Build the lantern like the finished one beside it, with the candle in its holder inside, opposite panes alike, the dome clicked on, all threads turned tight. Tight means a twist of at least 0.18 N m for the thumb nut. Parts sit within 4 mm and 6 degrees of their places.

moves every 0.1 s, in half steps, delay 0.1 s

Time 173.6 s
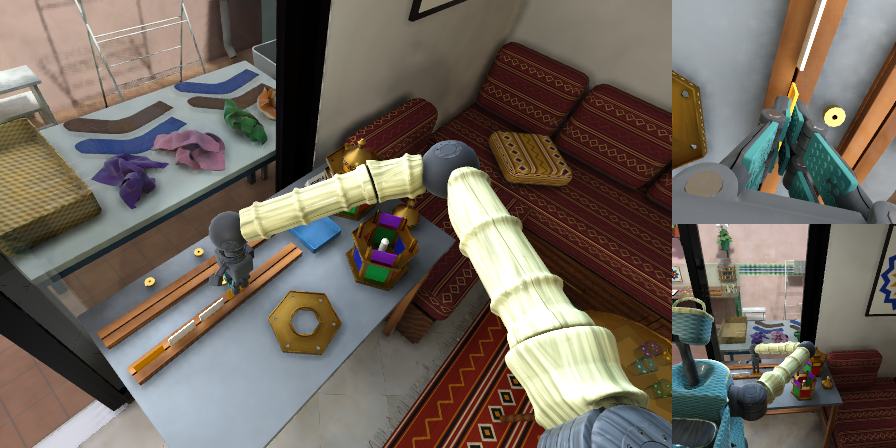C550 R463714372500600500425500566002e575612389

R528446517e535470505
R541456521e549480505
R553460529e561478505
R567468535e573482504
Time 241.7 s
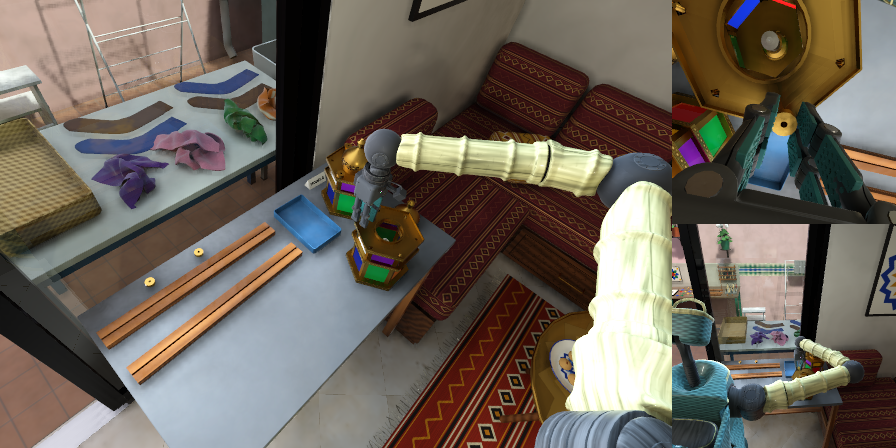C550 R543682412500600500433500426021e654598375

R500506500
R499508498
R501508497
R499508498
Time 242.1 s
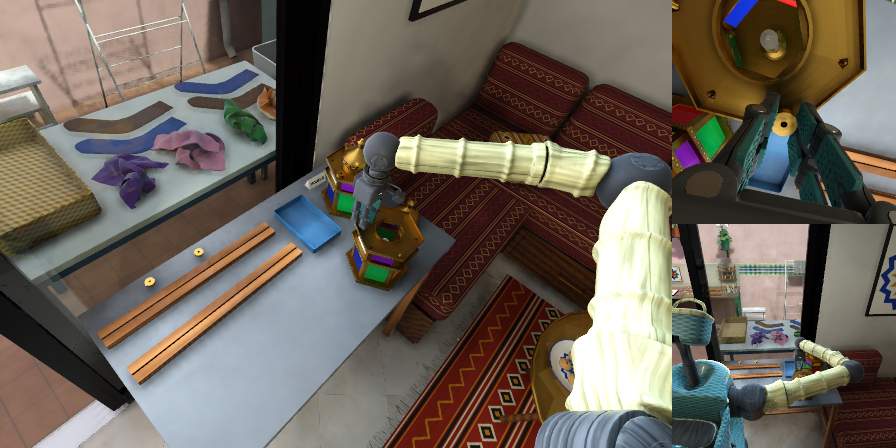C550 R543684412500600500433500426021e654599375

R499498498
hold
hold
hold
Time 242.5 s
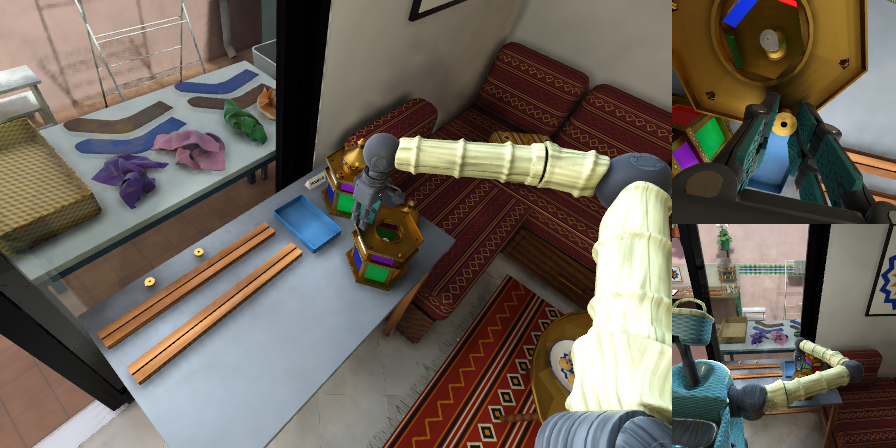C550 R543684412500600500433500426021e654598375

hold
hold
R499498498500542500500
R499498498500584500500
R499498498500598500500e500502500
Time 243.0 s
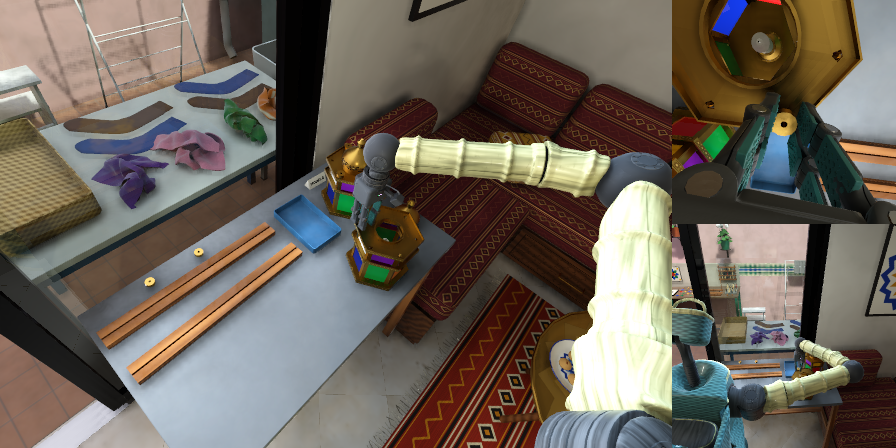C550 R543684412500600500413500450021e654598375

R499498498500598500500
R499498498500598500500
R499498498500598500500e500502500
R499498498499598498500
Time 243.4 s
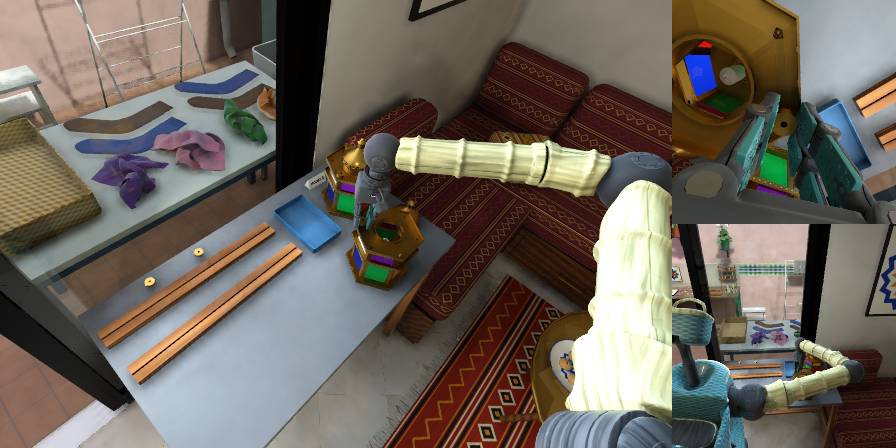C550 R543684412499600500403499523021e654598375

R499498498499598498500
R499498498502598499500e500502500
R499498498502598499500
R499498498500598500500
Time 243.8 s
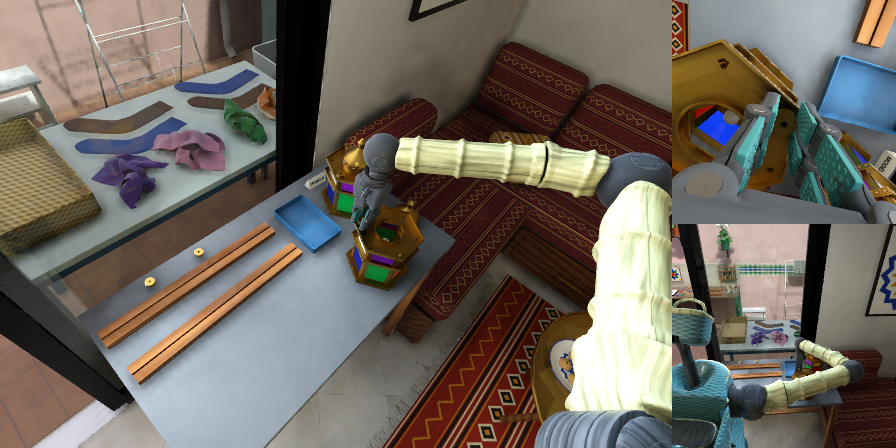C550 R543684412500600500437500578021e654598375

R499498498500598500500e500500500
R499498498500598500500
R499498498500600500500
R499498498499600498500e498500501
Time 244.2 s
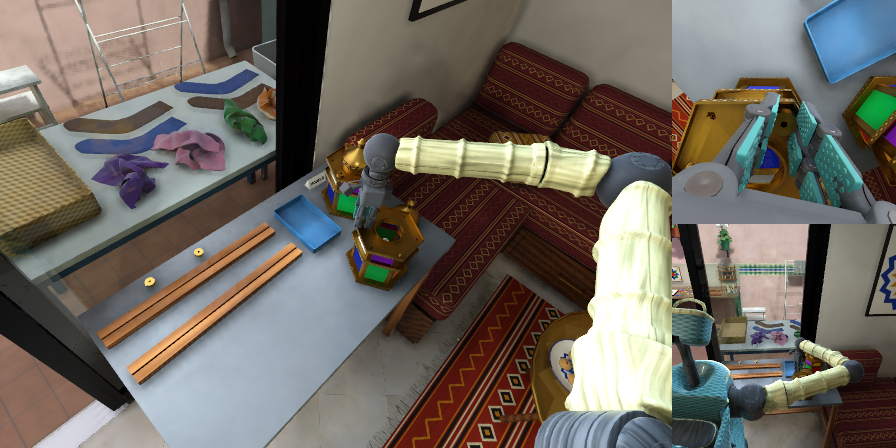C550 R543684412500600500518500598021e654598375

R499498498499598498500
R499498498500598500500
R499498498500598500500e500502500
R499498498500598500500
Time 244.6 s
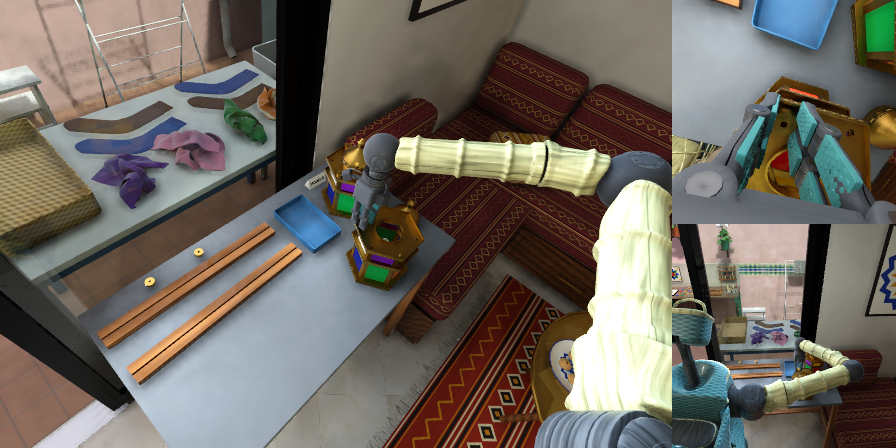C550 R543684412500600500574501567021e654598375

R499498498502598499500e500504500
R499498498500598500500
R499498498500598500500
R499498498499598498500e498498501
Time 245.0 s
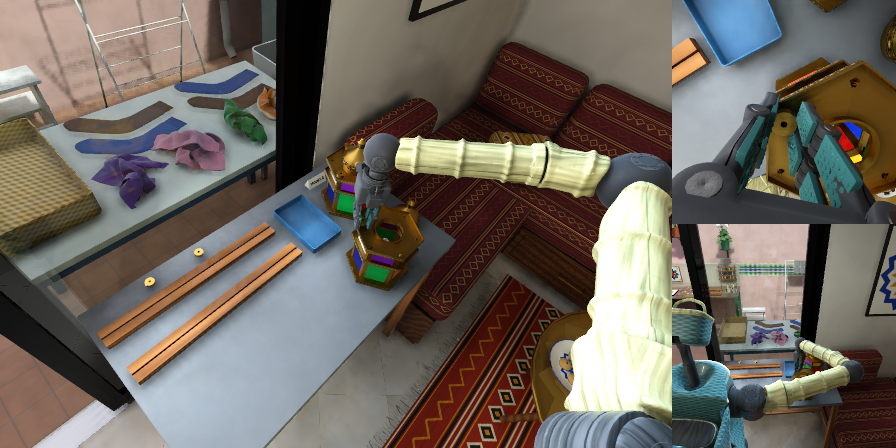C550 R543684412500600500599500488021e654598375

R499498498500598500500
R499498498500598500500e500502500
R499498498500598500500
R499498498500600500500
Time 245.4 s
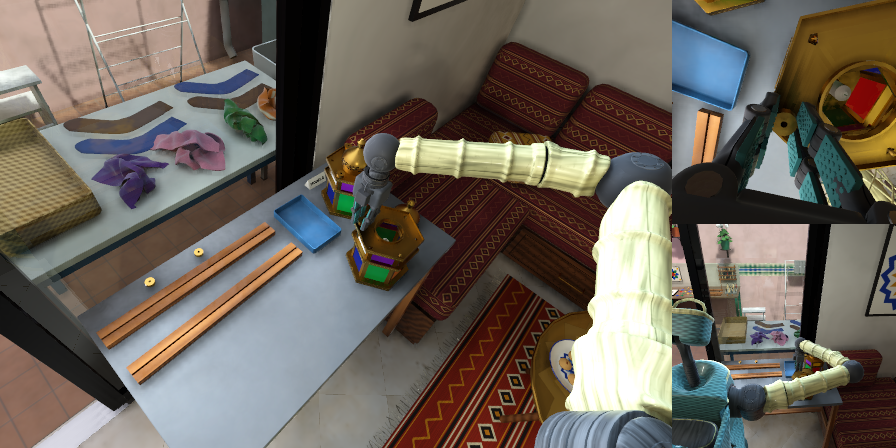C550 R543684412499600500571500430021e654598375

R499498498499600498500e498504501
R499498498499584498500
R499498498502556499500
R499500498502524499512
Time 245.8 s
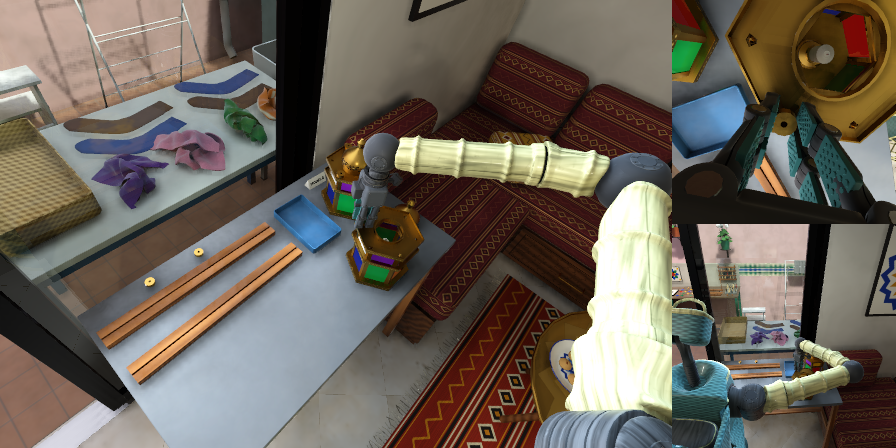C550 R543684412500600500508500400021e654598375

R499500498500496500500
R499500498500464500500
R499498498500430500500
R499498498500410500500e500502500
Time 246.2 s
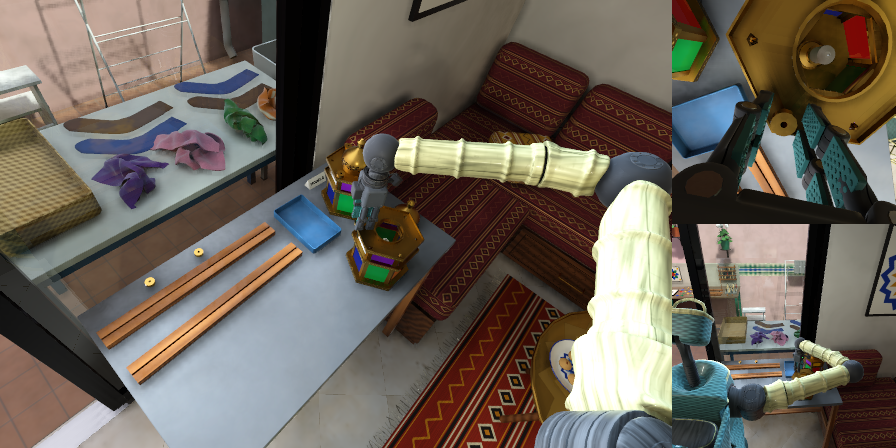C550 R543684412500600500526500403033e654598375

R499498498500404500500
R501500497500402500500
R499498498500402500500e500502500
R499500498500402500500
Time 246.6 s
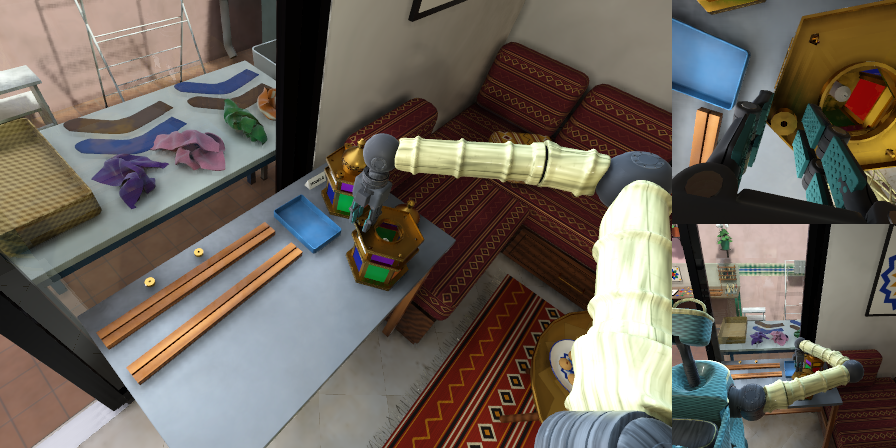C550 R543684412500600500589500454033e654598375

R499500498500402500500
R499498498500402500500e498504501
R499498498500402500500
R500500500500402500500
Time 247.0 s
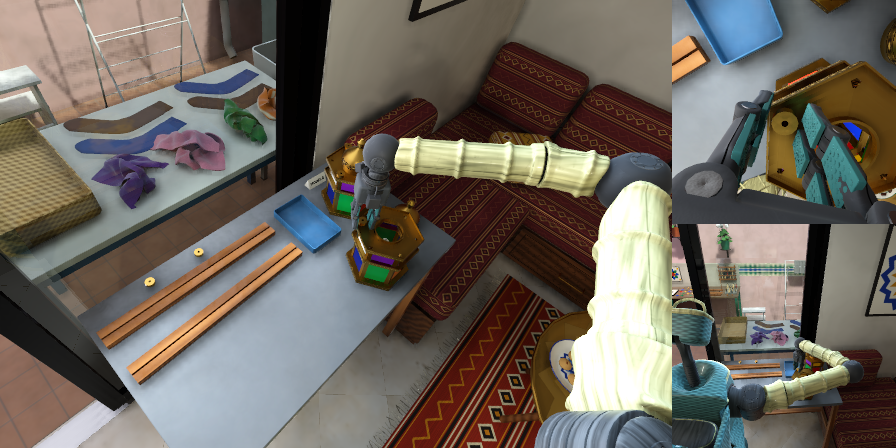C550 R543684412500600500598500518033e654598375

R500500500500402500500
R499498498500402500500e500506500
R499496498500402500500
R499500498500402500500
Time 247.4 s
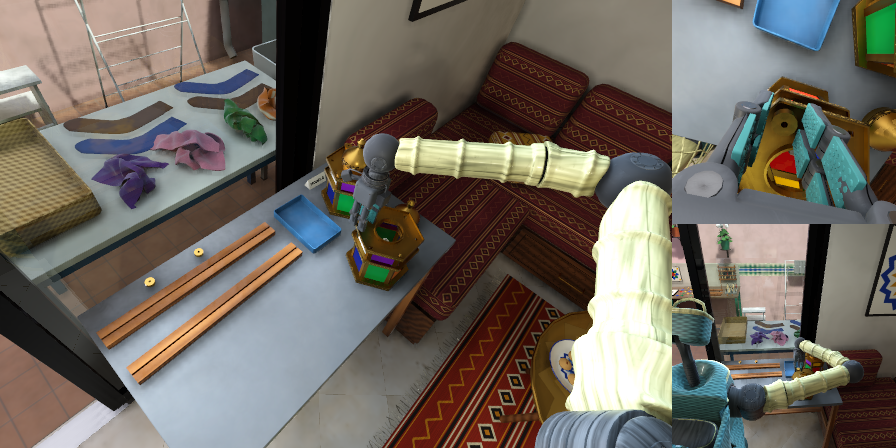C550 R543684412500600500559500581033e654598375

R499500498500402500500
R499498498500402500500e500502500
R499498498500402500500
R499500498500402500500
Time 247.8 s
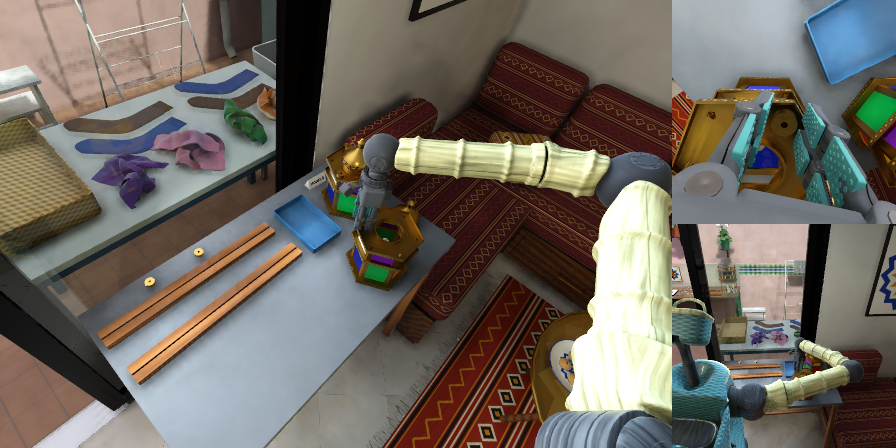C550 R543684412500600500488500599033e654598375

R499498498500402500500e500502500
R499498498500402500500
R500498500500402500500
R500498500500402500500e500502500
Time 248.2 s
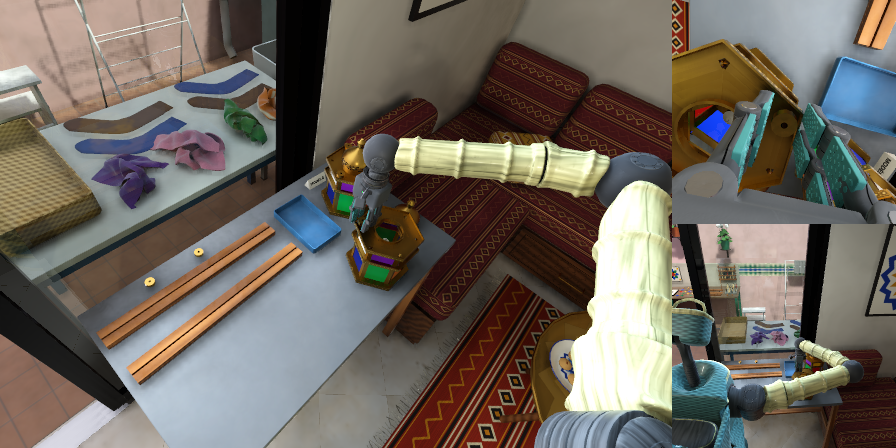C550 R543684412500600500417500556033e654598375

R499500498500402500500
R499500498500402500500
R499498498500402500500e500502500
R499498498500402500500
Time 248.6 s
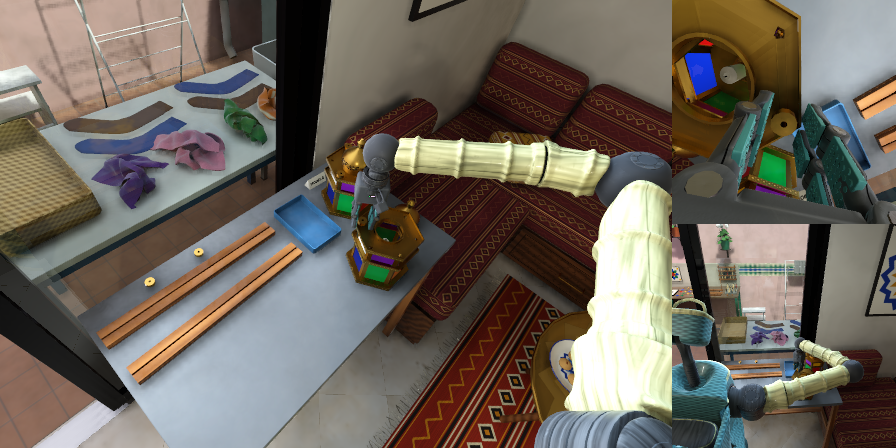C550 R543684412500600500400500493033e654598375

R499500498498402501500
R499498498498402501500
R499498498500408500500e500504500
R499498498500432500500
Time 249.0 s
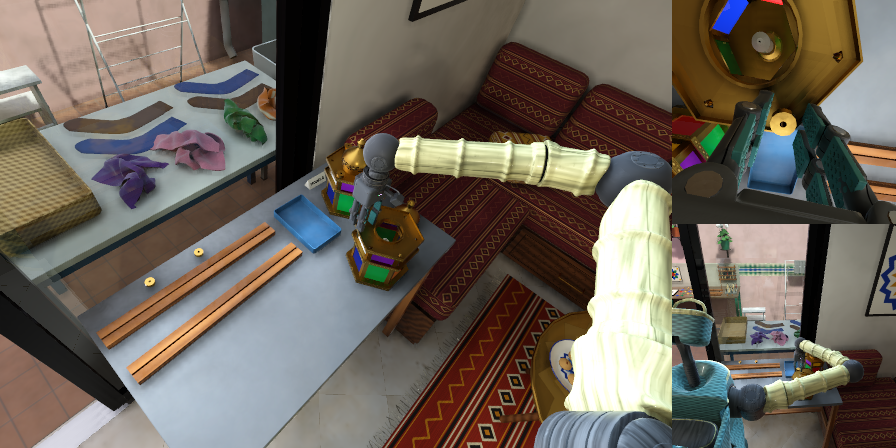C550 R543684412500600500431499427033e654598375

R502500499500462500500
R500500500500484500500
R499500498
hold
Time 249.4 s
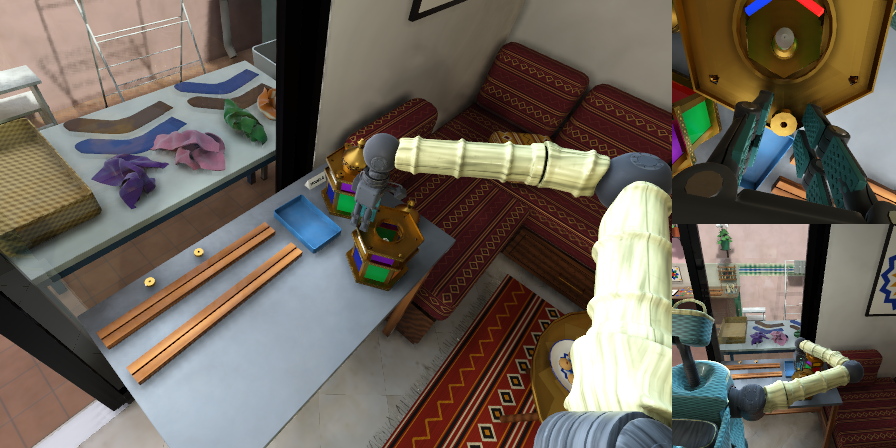C550 R543684412500600499453499412033e654598375

R499498498500500500486
hold
hold
hold
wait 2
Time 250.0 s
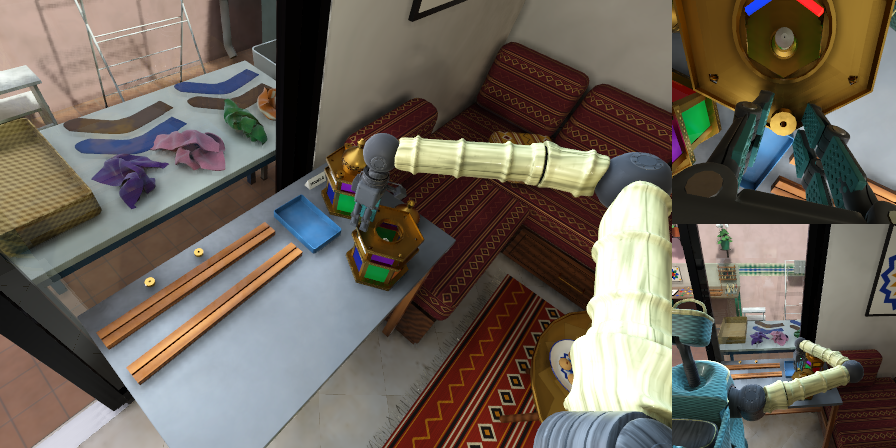C550 R543684412500600499453499412027e654598375

hold
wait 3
R499500498500542500500
R499500498502586499500
R499500498502598499500e504504499
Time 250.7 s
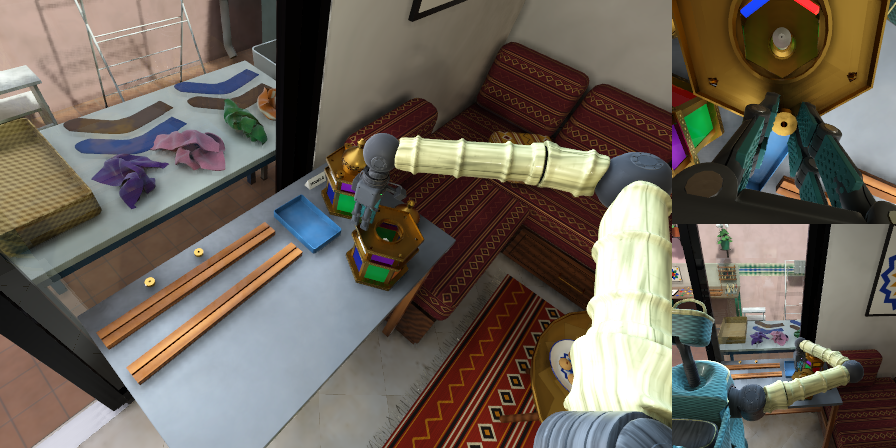C550 R543684412500600500434500425021e653598375

R499500498500600500500
R499500498500600500500
R499500498500600500500
R499500498500600500500e502504499
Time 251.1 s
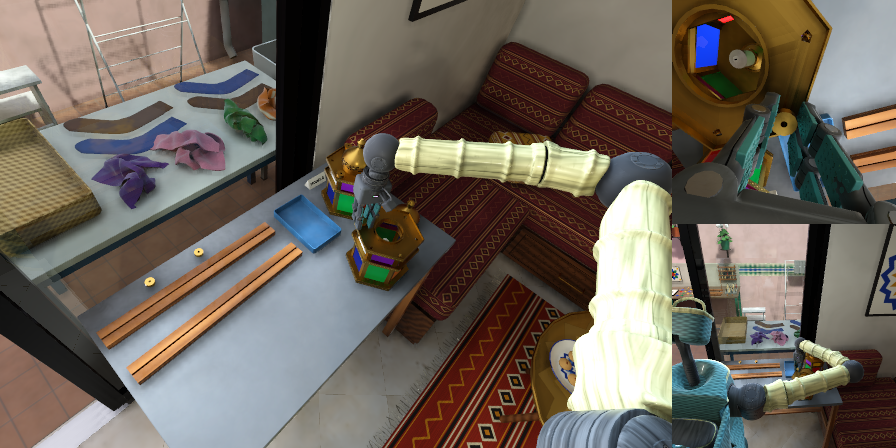C550 R543684412500600500400500491021e654598375

R499500498500600500500
R499500498500600500500
R499500498500600500500e500500500
R499500498500600500500
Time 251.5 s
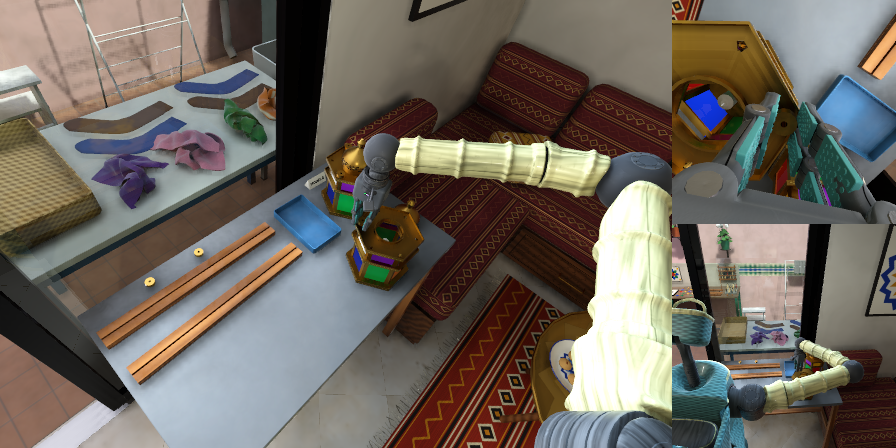C550 R543684412499600500422500563021e654598375

R499500498500600500500e500502500
R499500498499600498500
R499500498499600498500e498500501
R499500498500600500500
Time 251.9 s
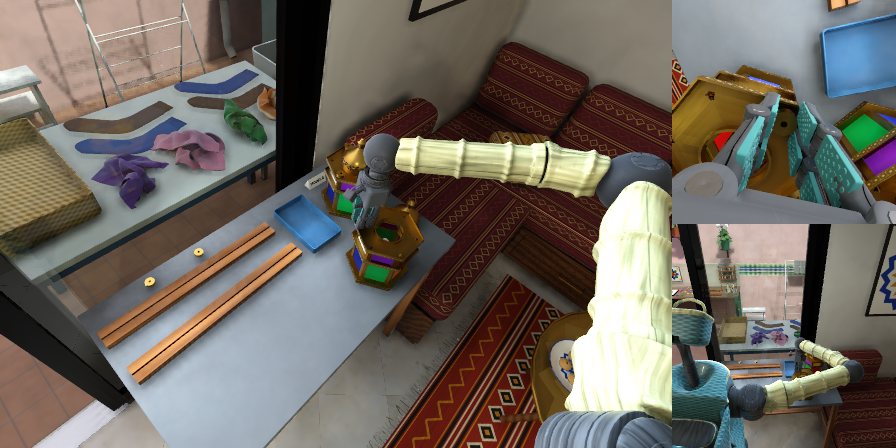C550 R543684412500600500488500599021e654598375

R499500498500600500500e500502500
R499500498500600500500
R499500498500600500500e500502500
R499500498499600498500
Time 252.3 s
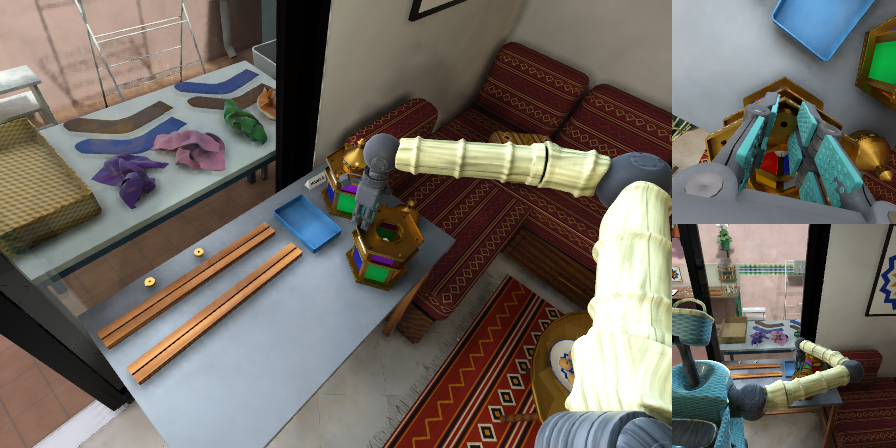C550 R543684412499600500553500585021e654598375

R499500498499600498500
R499500498502600499500e498506501
R499500498502600499500
R499500498500600500500
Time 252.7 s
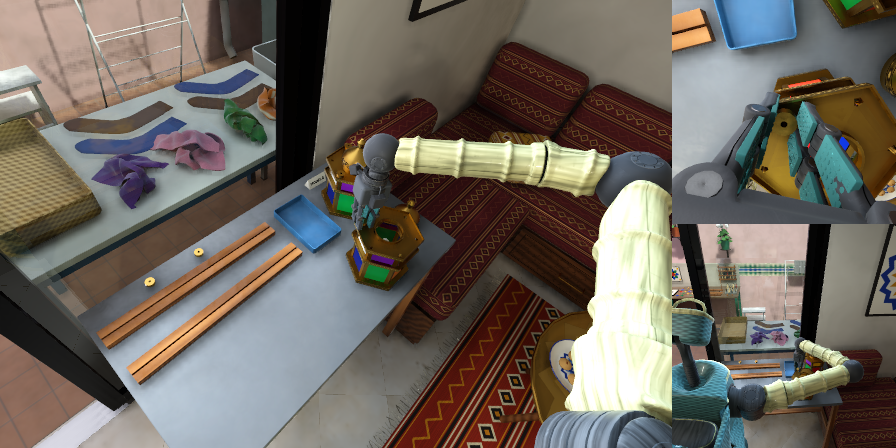C550 R543684412500600500599500515021e654599375

R499500498500600500500
R499500498500600500500e500504500
R499500498500600500500
R499500498500600500500
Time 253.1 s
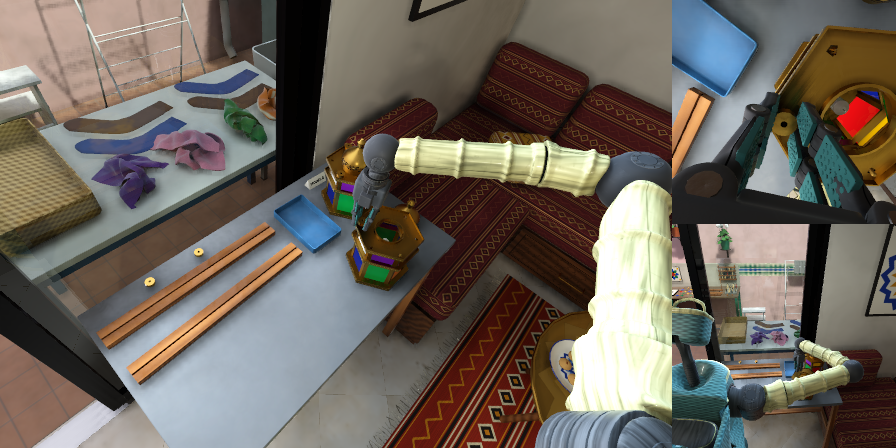C550 R543684412500600500587500450021e654598375

R499500498500600500500e500502500
R499500498500600500500
R499500498500580500500
R499500498500550500511
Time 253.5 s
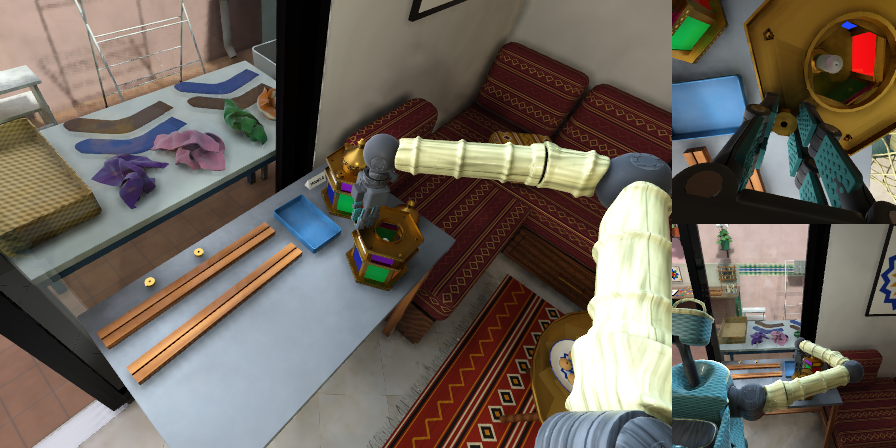C550 R543684412500600500520500402021e654598375

R499500498500518500500
R499498498500490500500
R499498498500458500500e500504500
R499498498500424500500
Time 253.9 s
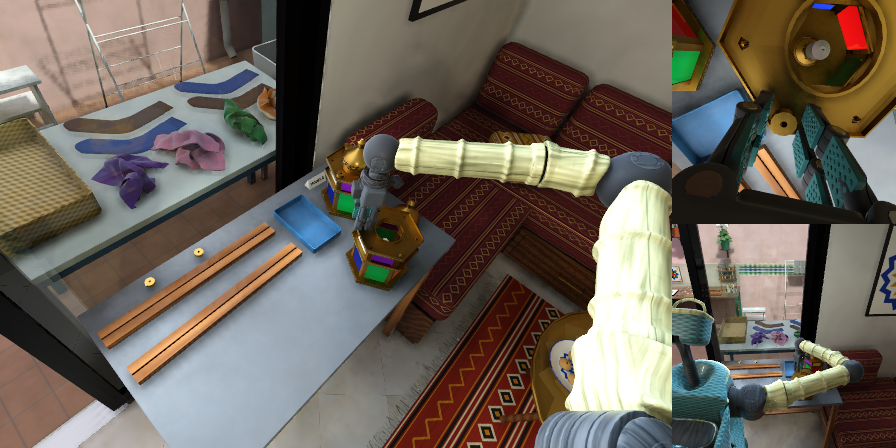C550 R543684412500600500515500401032e654598375

R499498498500406500500
R499498498500402500500e498504501
R499500498500402500500
R500500500500402500500
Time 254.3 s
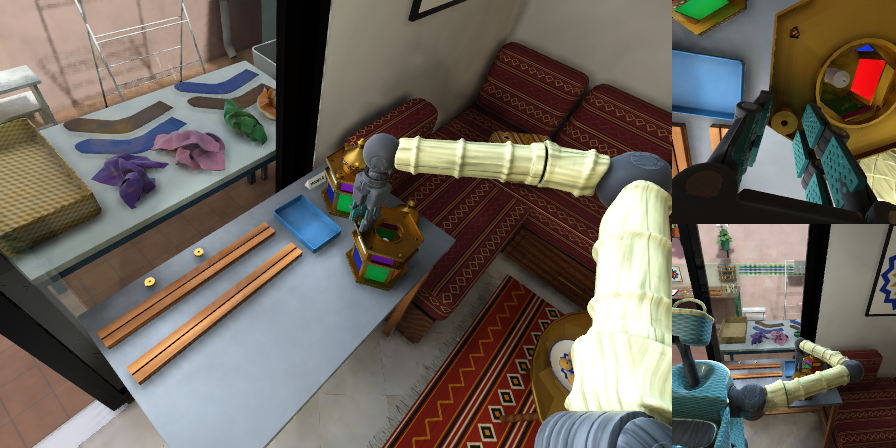C550 R543684412500600500575500434032e654598375

R500500500500402500500
R499498498500402500500e500502500
R499498498500402500500
R499500498500402500500
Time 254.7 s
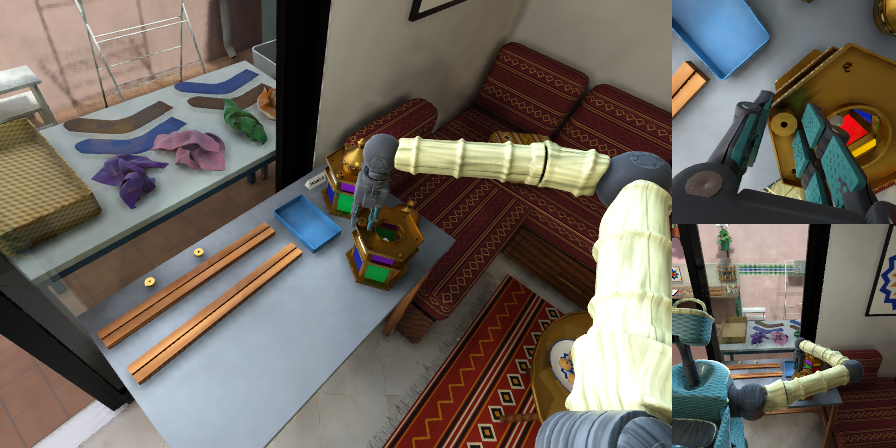C550 R543685412500600500600500504032e654598375

R499498498500402500500e500504500
R499498498500402500500
R500500500500402500500
R499498498500402500500
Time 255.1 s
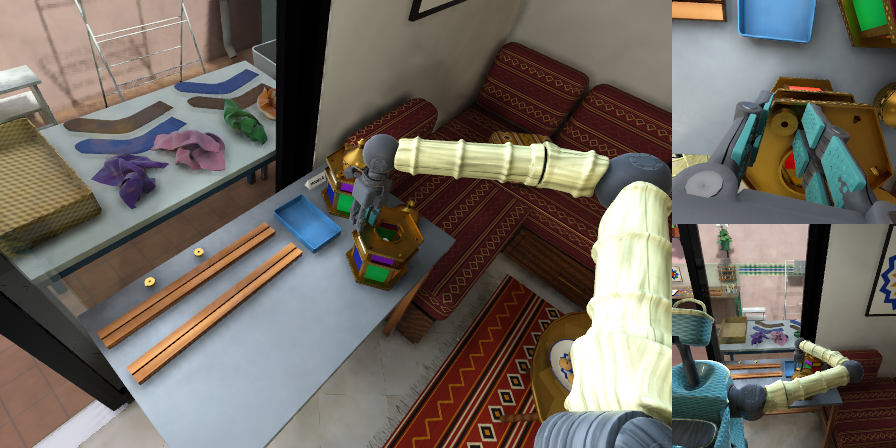C550 R543685412500600500570500571032e653598375

R499498498500402500500e500502500
R499500498500402500500
R502500499500404500500
R499498498500402500500e500502500
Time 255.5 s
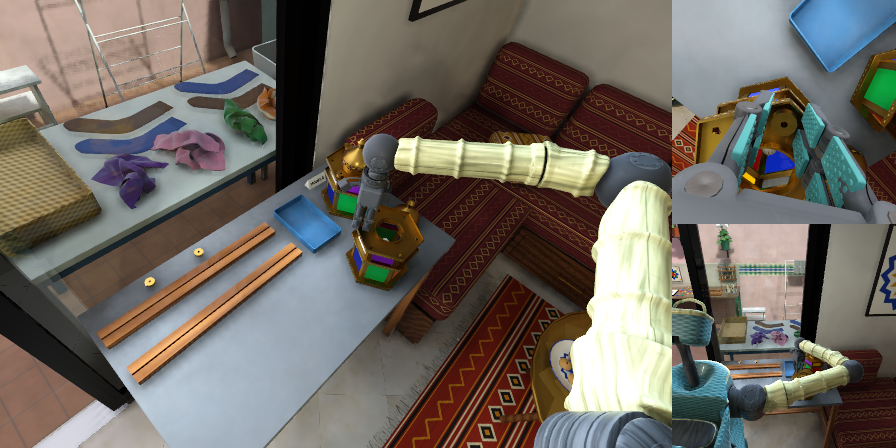C550 R543685412500600500502500600032e654598375

R499500498500402500500
R499500498500402500500
R499498498500402500500e500500500
R499498498500402500500
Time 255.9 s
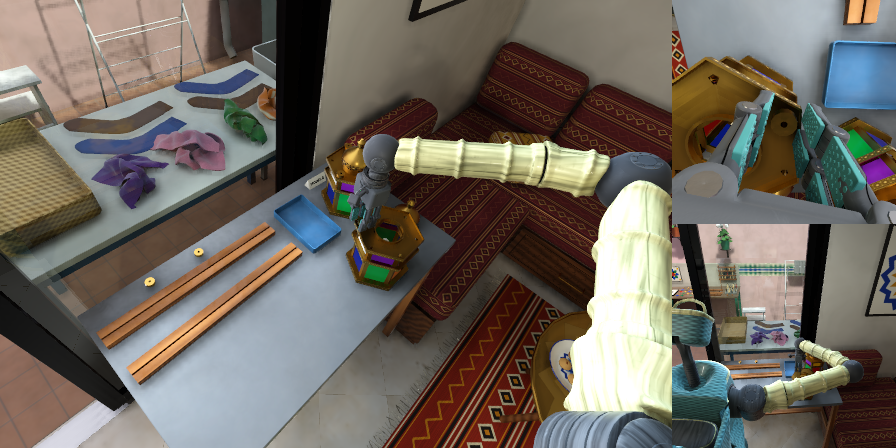C550 R543685412500600500433500574032e653598375

R499498498498402501500e500502500
R499498498498402501500
R500500500500402500500
R500500500500402500500e504504499
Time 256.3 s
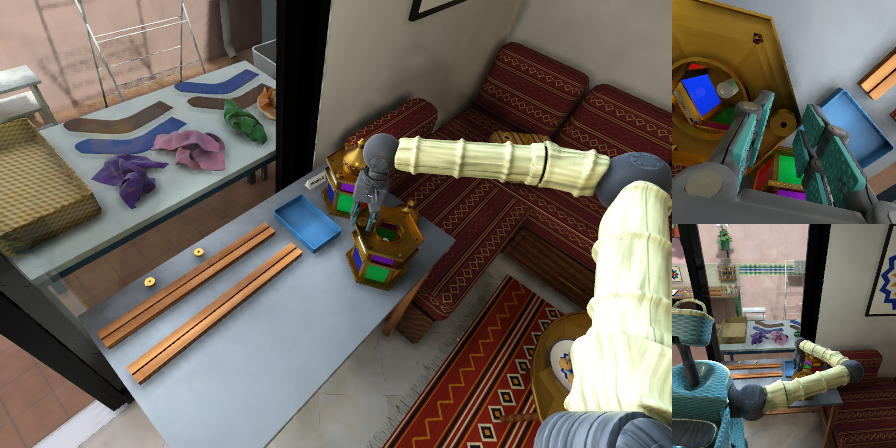C550 R543684412500600499400500509032e653598375

R499498498500402500500
R501500497500402500500
R499500498501402502500
R499498498501412502500e503502498
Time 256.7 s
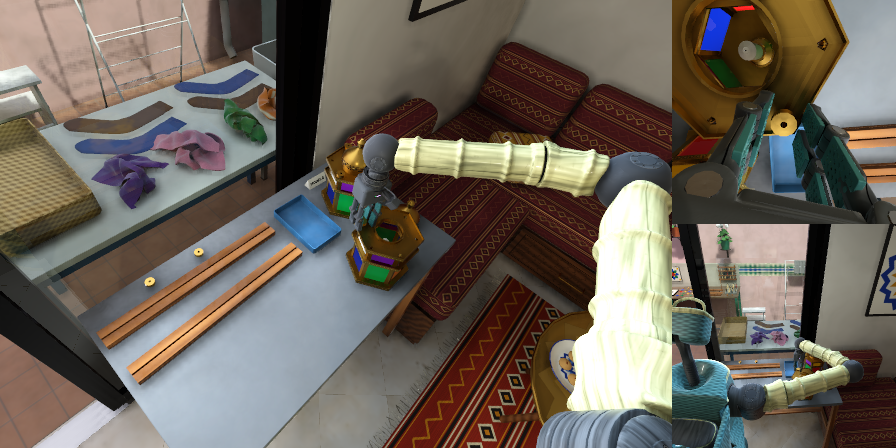C550 R543685412500600500422500438032e654598375

R499498498500438500500
R499498498500466500500
R497498499500486500500
hold
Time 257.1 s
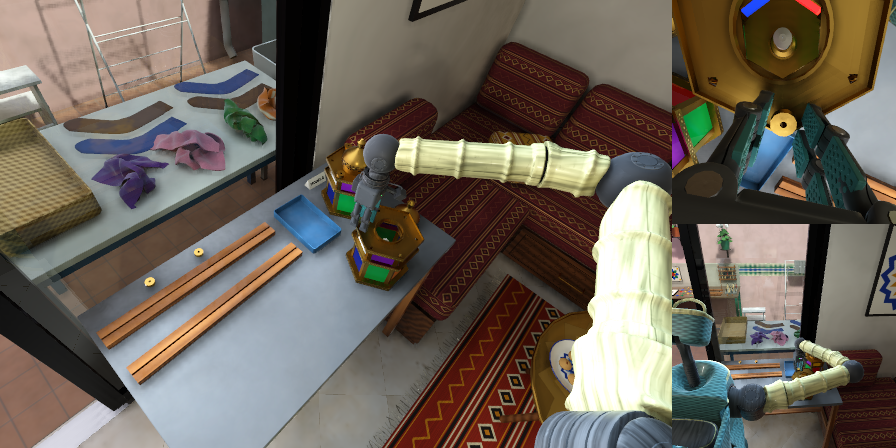C550 R543684412500600500452500412032e654598375

hold
R500498500500502500487
hold
R499500498500500500500
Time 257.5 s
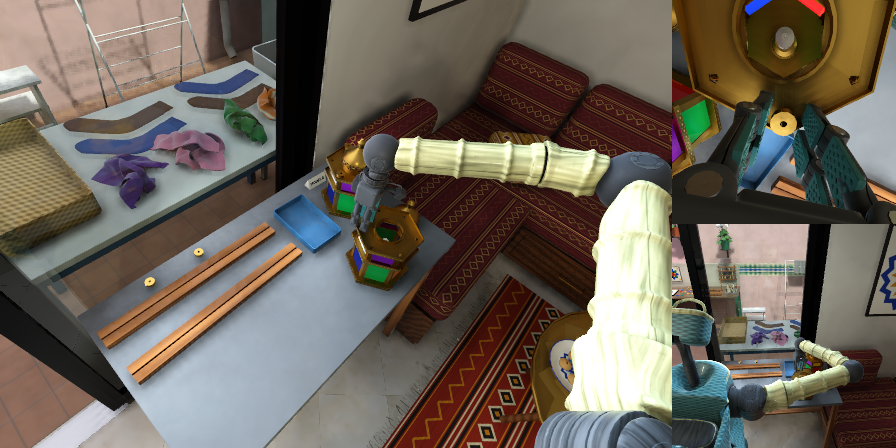C550 R543684412500600500453500412025e654598375

hold
hold
hold
R499500498500542500500
R499500498500586500500e500504500
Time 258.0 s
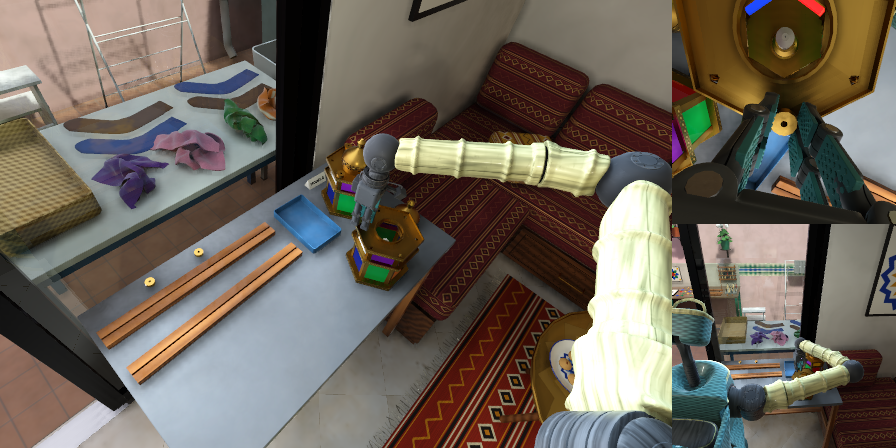C550 R543684412500600500442500419023e654598375

R499500498500598500500
R499500498500598500500
R499500498500600500500e498506501
R499500498500600500500
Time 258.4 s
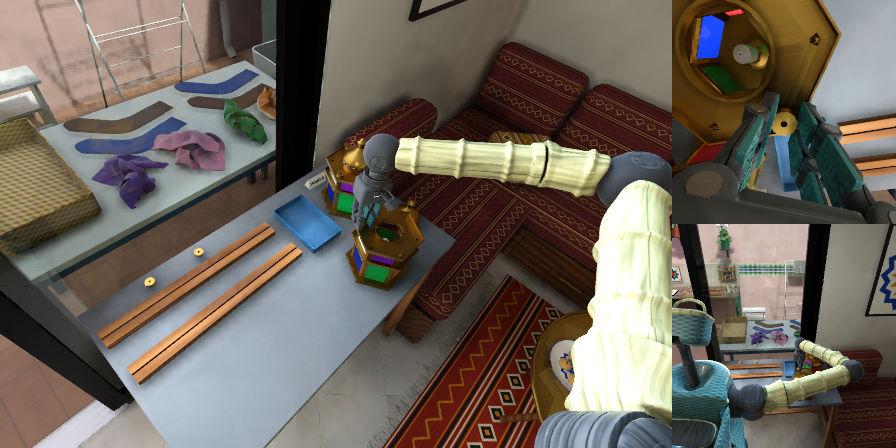C550 R543684412500600500402500482022e654599375

R499500498500600500500
R499500498499600498500
R499500498499600498500e498506501
R499500498502600499500
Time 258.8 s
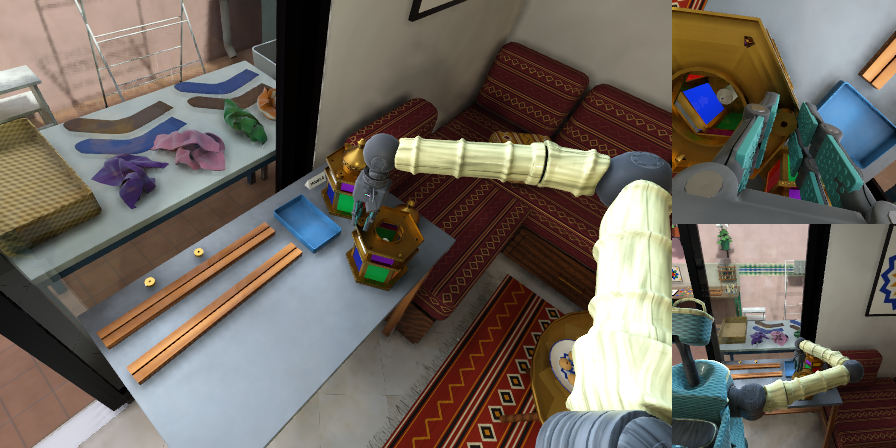C550 R543684412500600499417500555022e654599375

R499500498502600499500
R499500498500600500500
R499500498500600500500e500504500
R499500498500600500500
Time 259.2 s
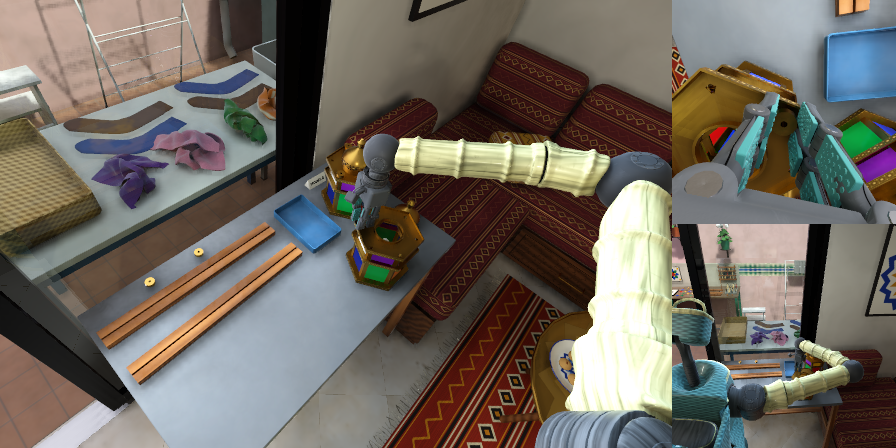C550 R543685412500600500478500598022e654598375

R499500498500600500500
R499500498500600500500
R499500498500600500500e500504500
R499500498500600500500
